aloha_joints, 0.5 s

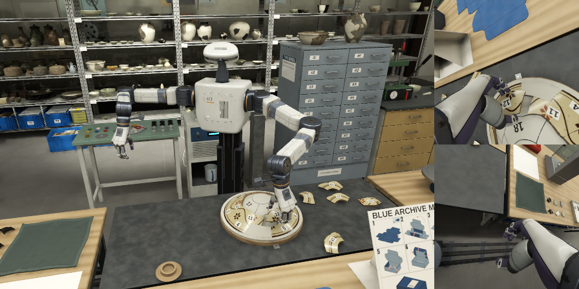R joints 88 80 -86 116 81 -79 37, 452 -371 213, -35 -1 -94, 94 0 -35, 49, tips 15 15 124, 24 79 125, 6 79 125, -10 40 66, -22 39 59. L joints 76 53 -83 72 73 -84 70, 591 401 110, -35 -31 -88, -55 -70 46, 52, tips 15 -12 125, 24 -78 125, 6 -79 125, -10 -42 56, -22 -42 51. Torso joints 770. Base. Camera 1601 513 849, -86 -31 -40, -33 94 -2
[1.324, 0.923, -1.442, 1.263, 1.268, -1.473, 1.216, 0.54, 0.015, -0.012, 0.125, 0.024, -0.078, 0.125, 0.006, -0.079, 0.125, -0.010, -0.042, 0.056, -0.022, -0.042, 0.051, 1.537, 1.390, -1.495, 2.018, 1.407, -1.378, 0.637, 0.51, 0.015, 0.015, 0.124, 0.024, 0.079, 0.125, 0.006, 0.079, 0.125, -0.010, 0.040, 0.066, -0.022, 0.039, 0.059, 0.770, 0.000, 0.000, 0.000]

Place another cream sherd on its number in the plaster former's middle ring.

[1.286, 0.933, -1.447, 1.306, 1.252, -1.443, 1.249, 0.38, 0.016, -0.024, 0.124, 0.023, -0.072, 0.125, 0.006, -0.073, 0.124, -0.010, -0.041, 0.057, -0.022, -0.042, 0.051, 1.537, 1.390, -1.495, 2.018, 1.407, -1.378, 0.638, 0.51, 0.015, 0.015, 0.124, 0.024, 0.079, 0.125, 0.006, 0.079, 0.125, -0.010, 0.040, 0.065, -0.022, 0.040, 0.059, 0.770, 0.000, 0.000, 0.000]
